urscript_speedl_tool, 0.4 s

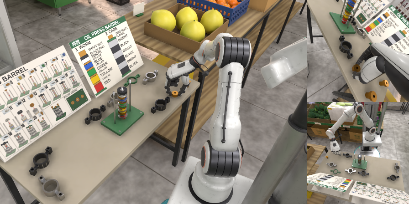R 166 937 1112, 0 100 0, -100 0 6, 14, tips 20 40 176, 22 90 178, 9 62 96, -14 58 86, -30 57 77. Base. Camera 959, 4 67 74, 100 -6 0

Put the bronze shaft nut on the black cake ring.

speedl(in_tool([0.011, 0.008, -0.078, 0.00, 0.00, 0.00]), a=5)
rq_move(255)
set_thumb([0.000, 0.000, 0.000])
set_index([0.000, 0.000, 0.000])
set_middle([0.000, 0.004, -0.013])
set_ring([-0.002, 0.002, -0.010])
set_little([-0.001, 0.003, -0.010])
set_base([0.000, 0.000, 0.000])
